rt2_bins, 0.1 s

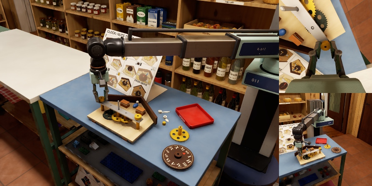R 758 -562 92, 0 0 -100, 84 -54 0, 27. Base. Camera 1303 66 621, -67 -52 -53, -61 79 0

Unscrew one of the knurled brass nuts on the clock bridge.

0 128 128 128 128 128 174 210 128 128 128
